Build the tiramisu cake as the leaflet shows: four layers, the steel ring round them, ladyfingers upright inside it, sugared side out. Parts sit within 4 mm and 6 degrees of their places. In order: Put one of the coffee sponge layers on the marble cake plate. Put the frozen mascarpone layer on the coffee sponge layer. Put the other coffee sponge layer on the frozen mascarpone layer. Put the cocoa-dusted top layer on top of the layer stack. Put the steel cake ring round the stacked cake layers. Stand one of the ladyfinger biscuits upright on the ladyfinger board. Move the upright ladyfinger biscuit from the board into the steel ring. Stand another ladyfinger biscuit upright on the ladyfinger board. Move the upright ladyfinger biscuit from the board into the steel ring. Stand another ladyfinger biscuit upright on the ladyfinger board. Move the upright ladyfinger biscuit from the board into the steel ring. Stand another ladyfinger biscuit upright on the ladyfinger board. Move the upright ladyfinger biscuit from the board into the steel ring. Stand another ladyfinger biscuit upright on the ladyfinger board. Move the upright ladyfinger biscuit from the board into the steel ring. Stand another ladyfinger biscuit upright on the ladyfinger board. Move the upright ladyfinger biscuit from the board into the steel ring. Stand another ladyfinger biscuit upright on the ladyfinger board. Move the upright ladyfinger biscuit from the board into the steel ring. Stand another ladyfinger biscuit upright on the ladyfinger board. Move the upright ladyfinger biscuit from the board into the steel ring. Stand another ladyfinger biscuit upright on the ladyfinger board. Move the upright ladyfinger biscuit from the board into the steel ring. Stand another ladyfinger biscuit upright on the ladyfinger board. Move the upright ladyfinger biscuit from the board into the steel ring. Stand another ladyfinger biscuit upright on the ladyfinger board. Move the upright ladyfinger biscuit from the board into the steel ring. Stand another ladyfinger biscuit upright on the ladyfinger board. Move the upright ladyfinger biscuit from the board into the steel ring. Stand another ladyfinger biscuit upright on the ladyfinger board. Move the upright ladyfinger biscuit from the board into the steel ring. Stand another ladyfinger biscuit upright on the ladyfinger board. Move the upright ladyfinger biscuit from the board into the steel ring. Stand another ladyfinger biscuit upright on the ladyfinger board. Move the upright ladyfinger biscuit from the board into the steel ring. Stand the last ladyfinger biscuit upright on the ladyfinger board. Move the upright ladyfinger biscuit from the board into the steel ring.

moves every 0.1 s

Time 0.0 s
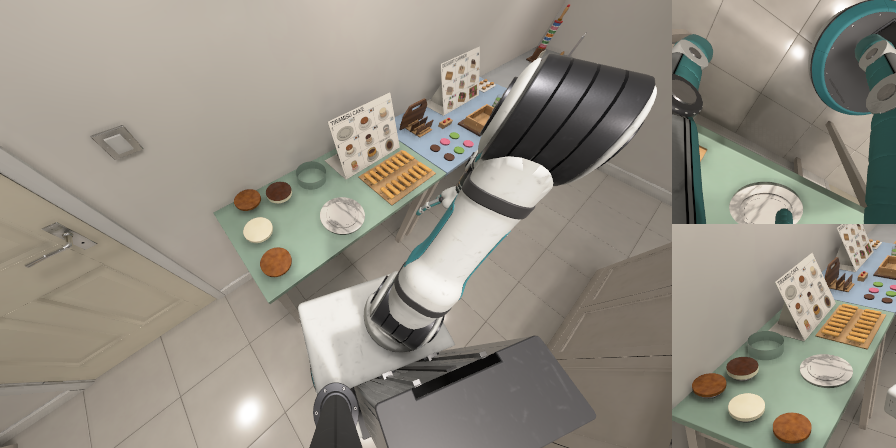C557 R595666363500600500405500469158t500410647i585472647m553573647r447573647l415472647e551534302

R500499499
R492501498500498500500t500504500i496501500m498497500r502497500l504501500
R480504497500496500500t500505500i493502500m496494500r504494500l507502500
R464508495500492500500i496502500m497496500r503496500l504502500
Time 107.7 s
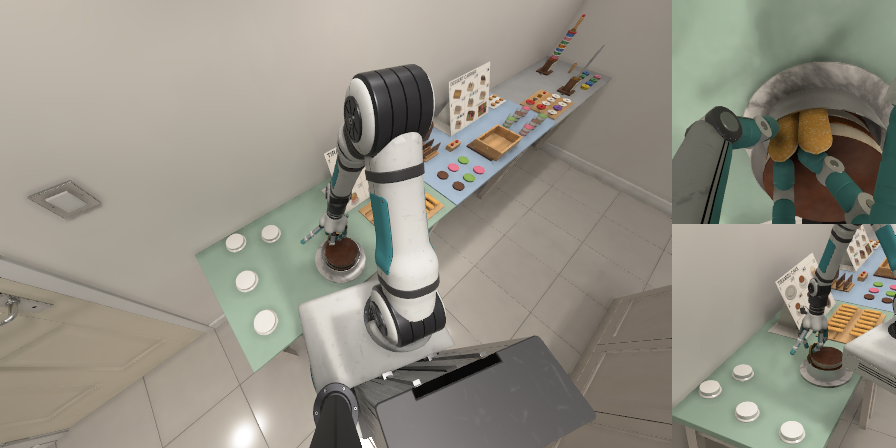C557 R493698363489599494562502421025t500479647i613463629m512517647r488517646l389464631e516544325

R501488500t500495500m504504500r497504500l497499497
R502478500500500502500t500492500m505507500r495507500
R504476502500495502500t500490500m506509500r494509500
R505482505500487501500t500490500i500500499m507509500r494509500
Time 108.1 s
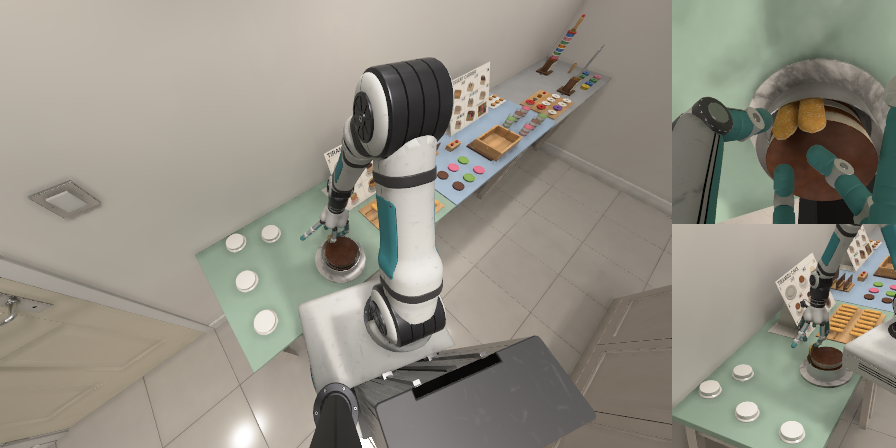C557 R494690365488599494566504425044t500469647i612464630m517524646r483524646l388464630e518541319

R509492512499473501500t500493500
R513500519499461501500
R517506521499455501500
R519508520499453501500i502499498m500501500
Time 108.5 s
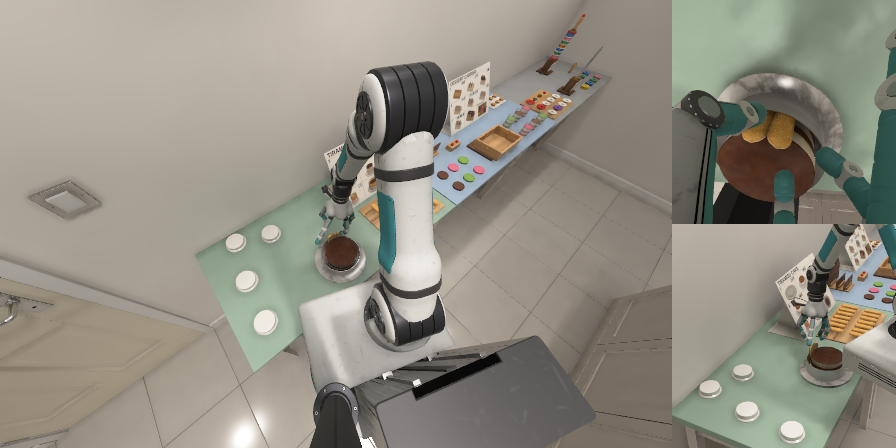C557 R500691372492599486596504474056t500464647i609465633m521529646r479529646l388464630e520543324

R521509519498452501500
R523508518497453502500
R525509519496454503500i504499496
R527509520495455503500
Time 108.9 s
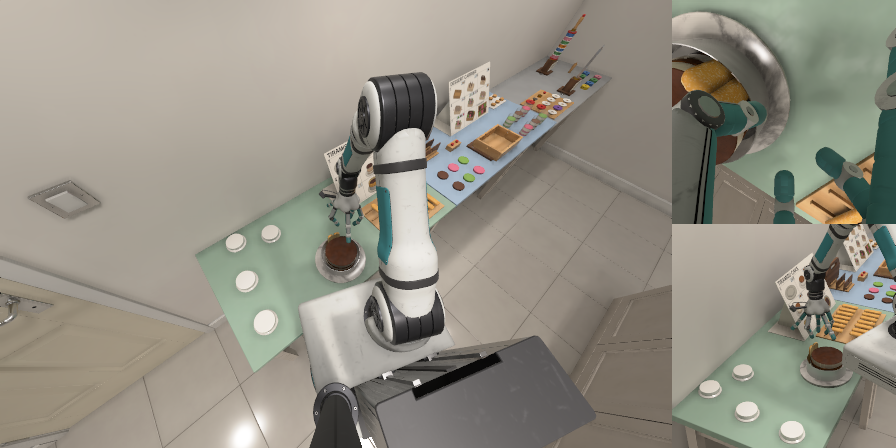C557 R510695380501598478590509543056t500464647i609465633m521529646r479529646l388464630e521550334

R527509521494456504500
R528508522493457504500i502499498
R529508522492458504500
R529509523491459505500
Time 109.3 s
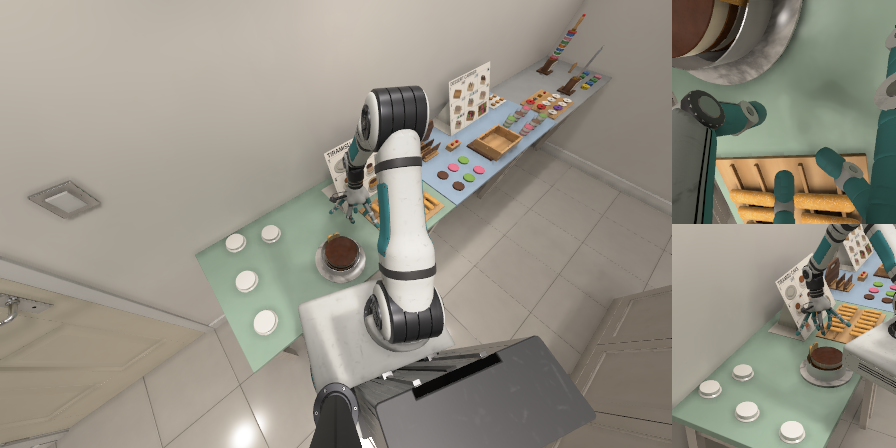C557 R522699390511595470546522586056t500464647i608465633m521529646r479529646l388464630e524559343

R529509525490460505500i504499496
R529508527490461505500
R529508528489462505500
R529508528487462505500i502499498
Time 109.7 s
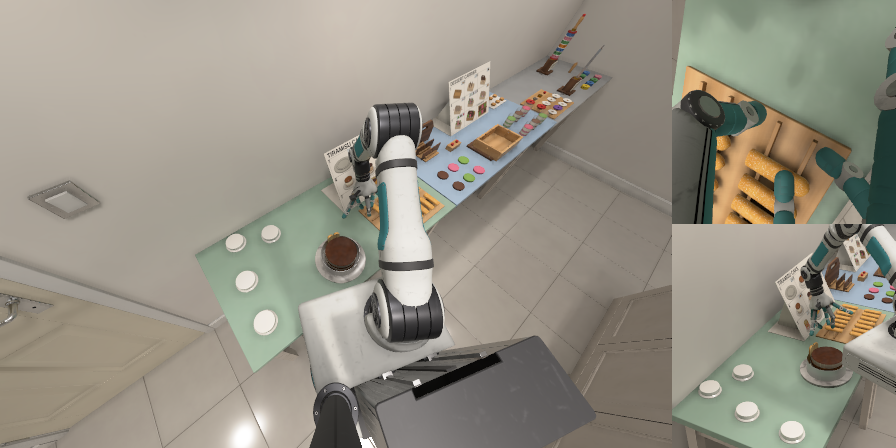C557 R535702401522591464489539591056t500464647i608465633m521529646r479529646l388464630e527571352

R527508529486464505500
R525508529487467505500
R520507523489474504500
R514504516492482503500i504499496
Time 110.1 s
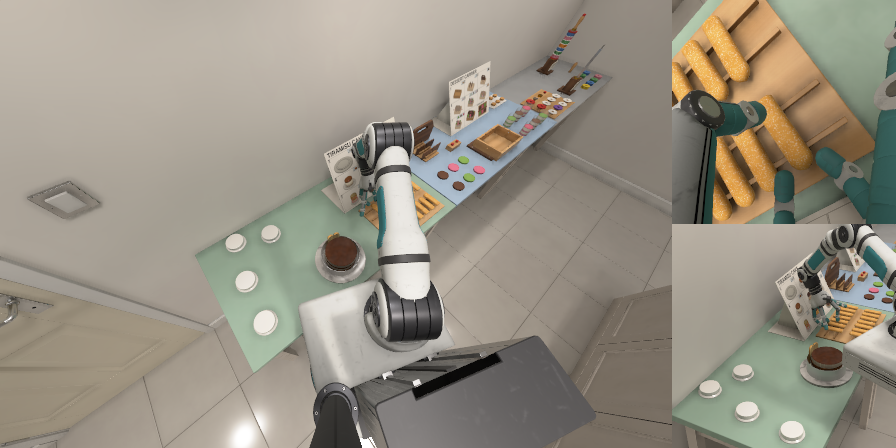C557 R545706412532585459449552569056t500464647i608465634m521529646r479529646l388464630e529586359

R507502508496490501500
R502500502i503499498
Ri505499496
Ri504499496
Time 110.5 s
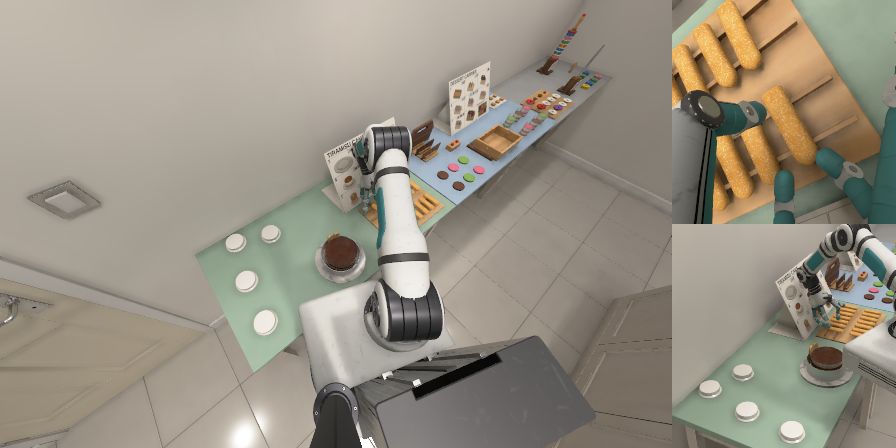C557 R547706414534585459445553564056t500464647i610464632m521529646r479529646l388464630e529589360

Ri503499497
hold
hold
R499499499
hold
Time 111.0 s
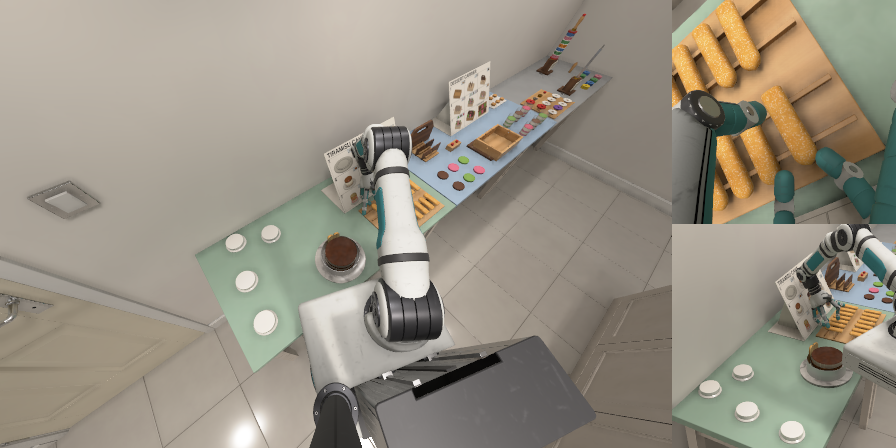C557 R546706414534585460445553565056t500464647i613463629m521529646r479529646l388464630e529589360

hold
hold
R502505496500501500500
R504511494
R505513495500501501500
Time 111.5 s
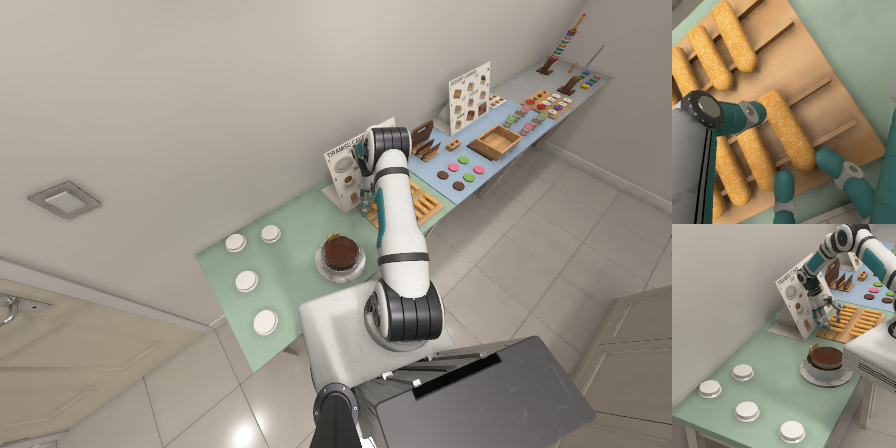C557 R547708413534585459446553565056t500464647i613463629m521529646r479529646l388464630e529590360

R503510497
R502506497
R501504498t500502500m499499500r500499500l499500499
R500502499m500499500
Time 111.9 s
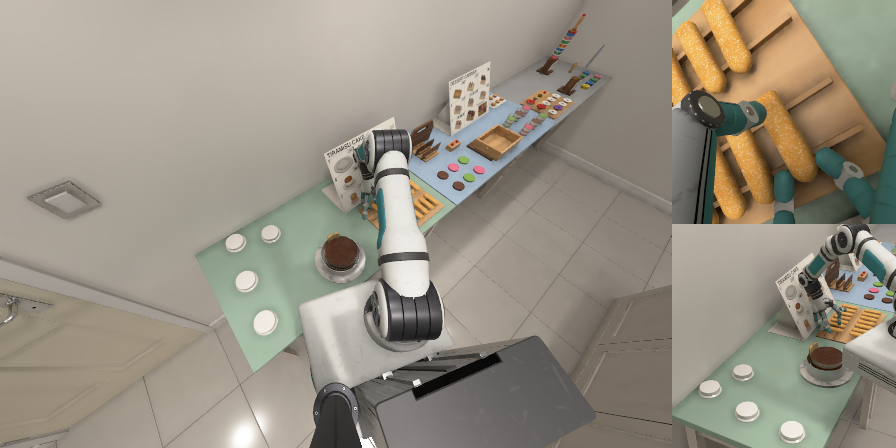C557 R548712412533585459446553565055t500465647i613463629m521529646r479528646l388464630e530591361

R500502500t500505498i497501503m498497499r502498499l501500501
R500502500t500505498i494502505m497497499r503497499l503501503
R500502500i494502505r502498500l505501504
Ri494502505r502498500l505502504
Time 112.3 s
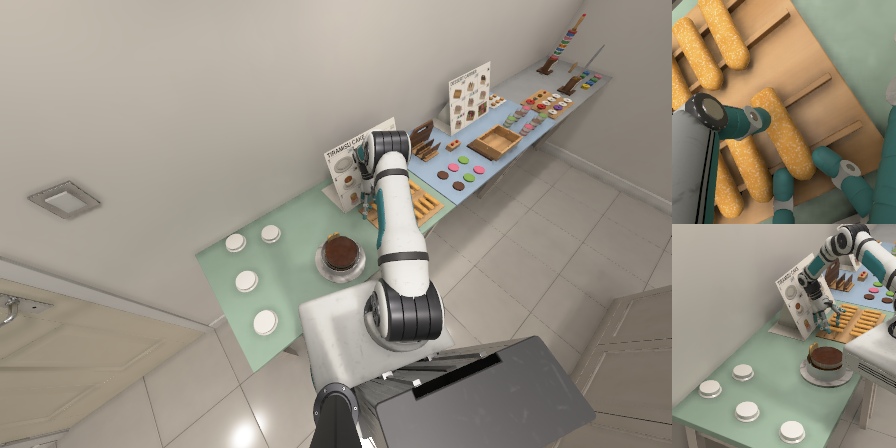C557 R547712413533585459446553566047t500470645i608465633m519525645r481525645l392465633e530592361

R500501499t500502500i494502505m498499500l505502504
Ri494502505m498499500r502499500l505502504
R500499499t500502500i494502504m498499500r502499500l506502504
R500492498m498499500
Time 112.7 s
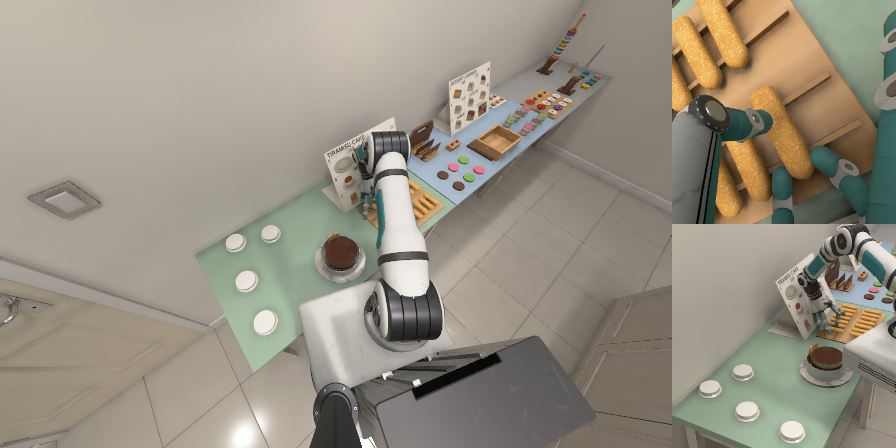C557 R547713413533585459446553565044t500472645i601467639m519524645r481524645l398467638e529593361

R500486497503501501500t500501500i497501502r503499500l503501502
R498483495512503504500t500501500i496501502m497498500l504501502
R497484492520506508500t500502500r503498500l504501502
R495486490526508511500i497501502r503498499
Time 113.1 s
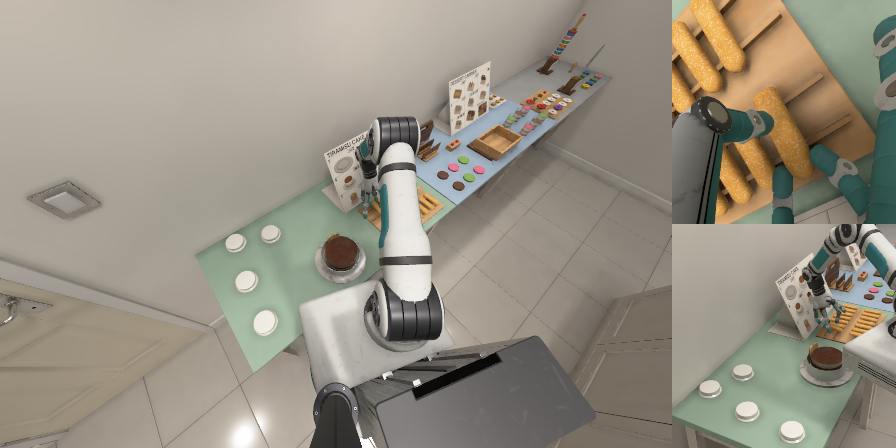C557 R546707411526592472446538575042t500474645i596469642m518523646r481523646l404469642e531578355

R493489489529511512500t500502500i497501501m497498499r503498499l503501502
R492491490530512512500r504498499l502501501
R491492491530513512500
R491493491530513512500
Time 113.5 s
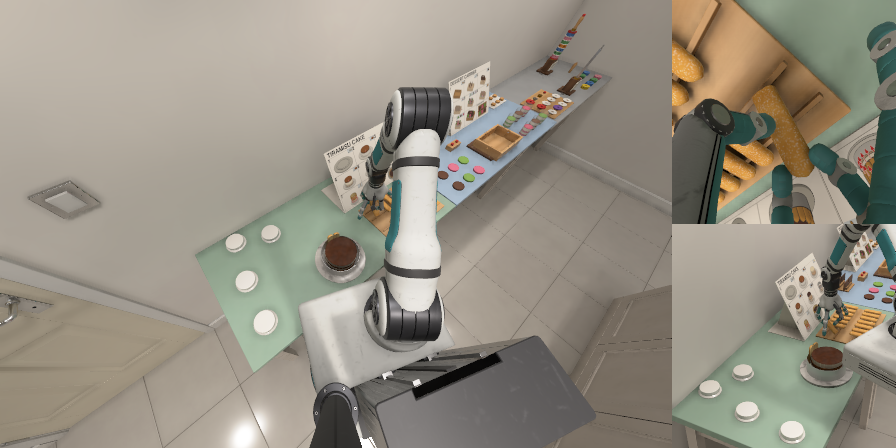C557 R542704409508599513459492591039t500475645i593470643m519522646r482522646l407470643e535558342

R491495492529513511500m496498499
R490496493528512511500r503499499
R490497495528511510500
R489498496528511510500
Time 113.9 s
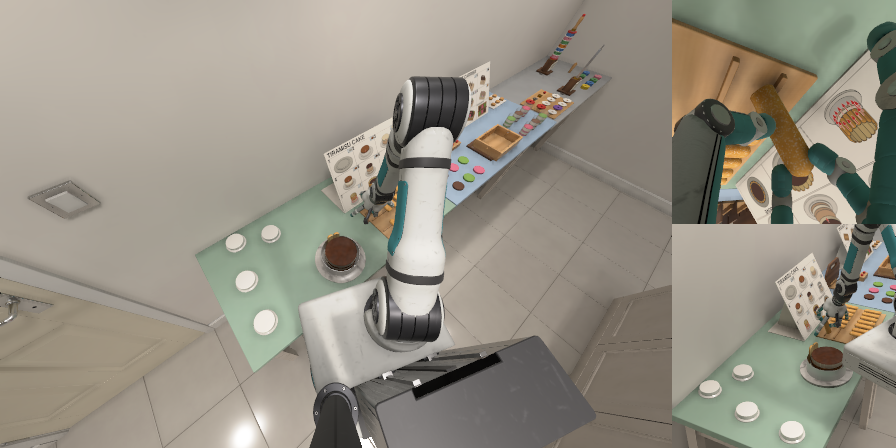C557 R537701407500585552480449584038t500475645i593470643m518521646r482521646l407470643e536553338

R490500496527510509500
R491501497527508508500
R493504498523506506500
R495508499517504505500
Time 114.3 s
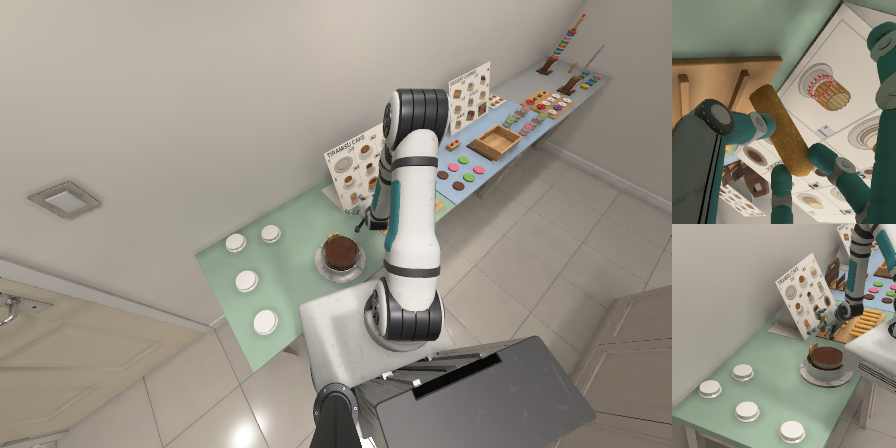C557 R533701407500560580497420560038t500475645i593470643m518521646r482521646l407470643e534562346

R497507499510502503500
R499503499
hold
hold
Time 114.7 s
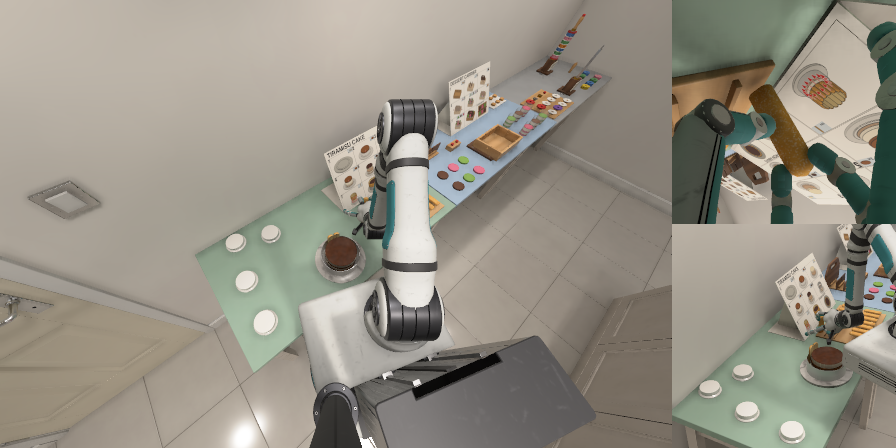C557 R533703407500553585500415553038t500475645i593470643m518521646r482521646l407470643e533568350

R500501500499499499500
R500502500498499499500
R501503500
R501504499
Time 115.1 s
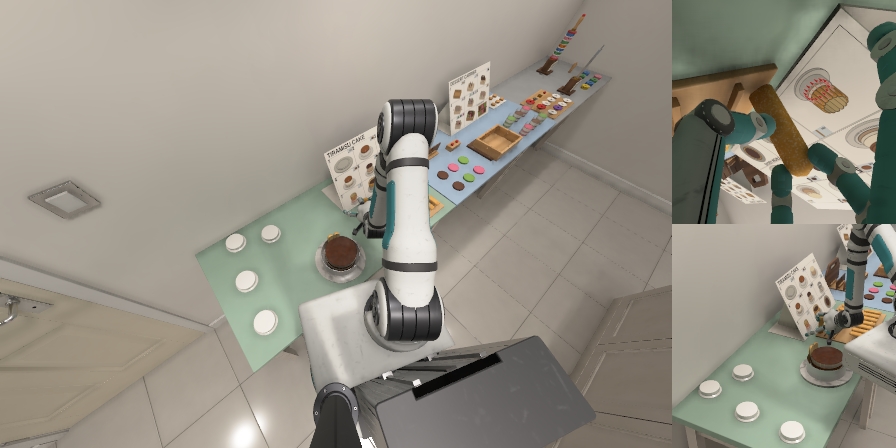C557 R532704407500555584499416555038t500475645i593470643m518521646r482521646l407470643e533568350

R500504499
R500503500
Rt500498501i505498497m498501500r502501500l495498497
R501502498t500496501i510497494m499502500r501502500l486495491
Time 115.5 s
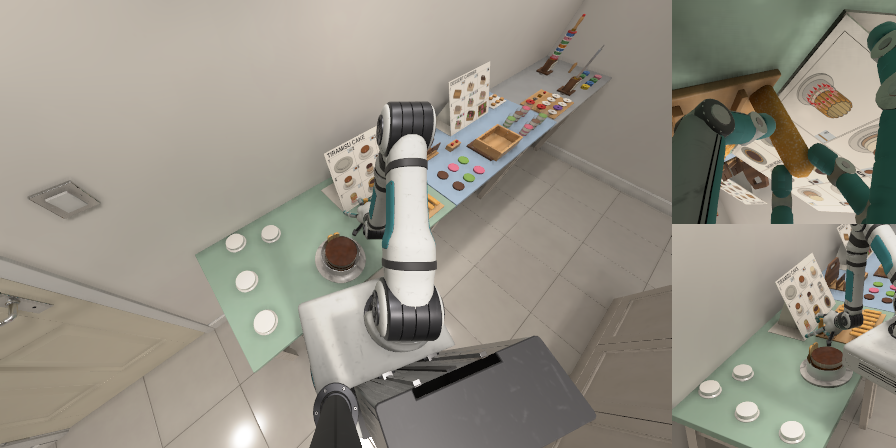C557 R532706407500555584499416555039t500475645i594469642m518522646r481522646l406470642e533570351

R501502497t500491502i516495490m502506501r499505501l485495490
R500502497t500495501i513496491m500503500r501502500l486495489
R500503497t500494500i509497492m502505500r499504500
R501503497t500493500i504499496m503506500r496507500
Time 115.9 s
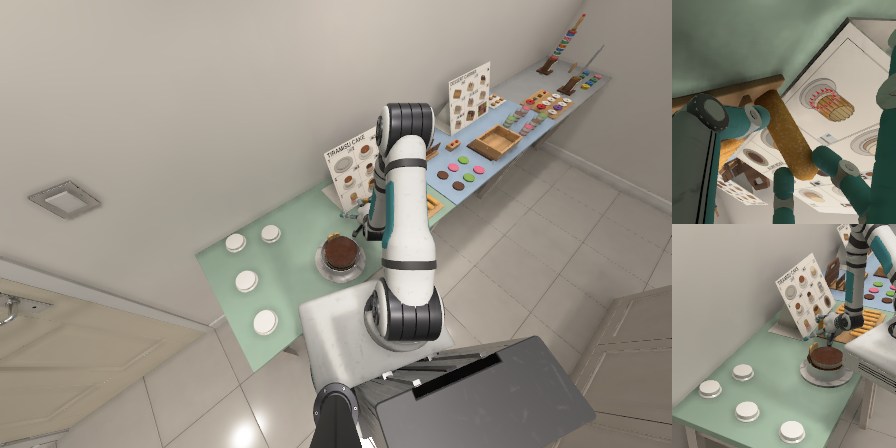C557 R532707406500555584499416555049t500468646i609465633m520526646r481526646l389464631e533571352

R501502498m504506500
R500501498m502503500r497504500
Rr499501500
hold
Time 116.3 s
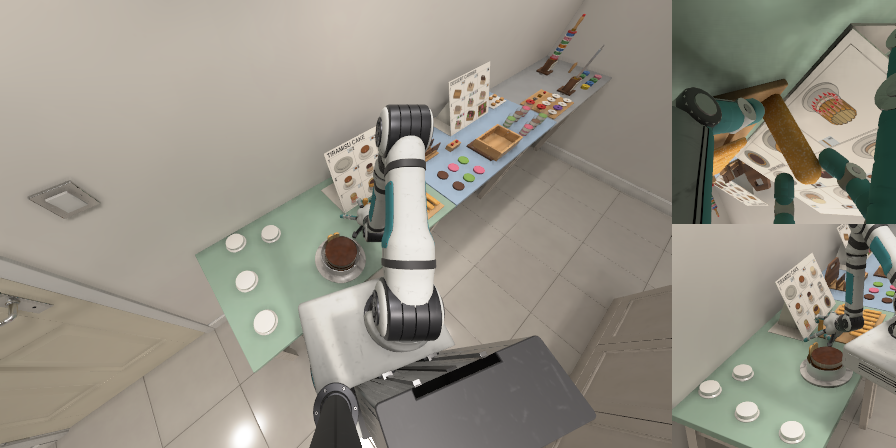C557 R532708406500555584499416555062t500462647i609465633m523531646r477532647l387463629e533572353

hold
R501497500494500500500t500497500m501502500r499501500
R501493502488500500500
R501490504482500500500t500498500
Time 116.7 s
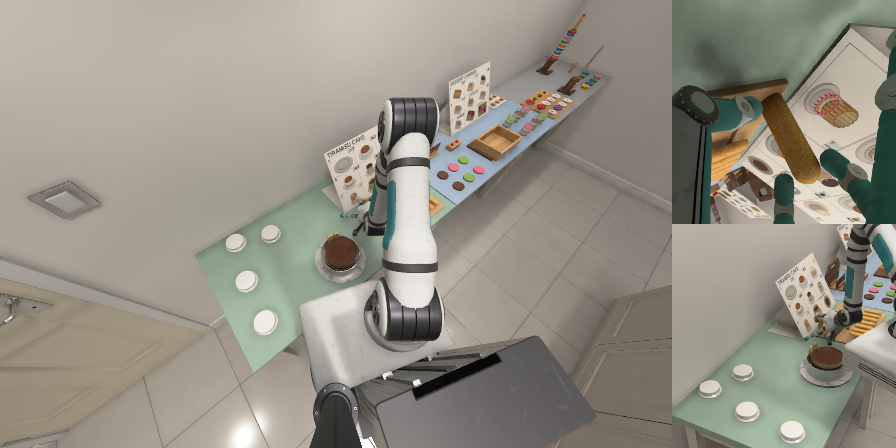C557 R533707406500564577499423564065t500459647i609465633m523533646r476533647l387463629e533567349

R500489505477501500500
R500488506475501501500
R500489507475501501500
R501491507474501500500
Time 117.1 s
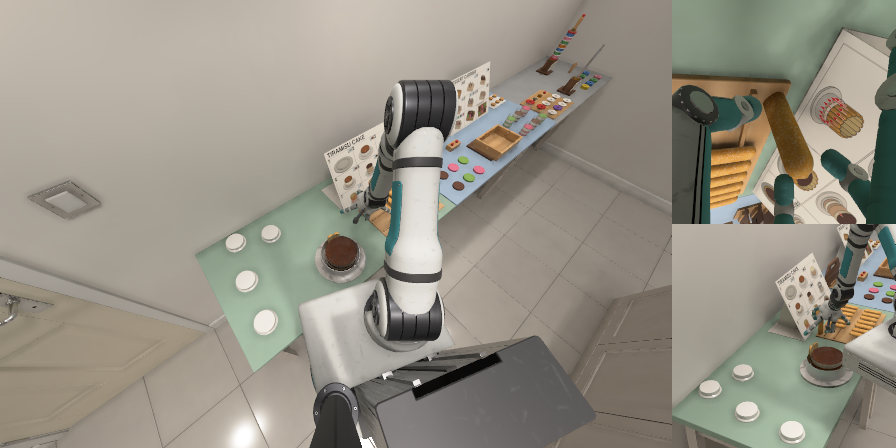C557 R533703409500587549501451587066t500459647i609465633m524533646r476533647l387463629e533555340

R500491508473501500500t500503500m498497500r502497500
R500492510473501500500t500507500m496494500r504494500
R501494510473501500500t500510500m495492500r506492500
R501496508477501500500t500510500m494491500r506492500
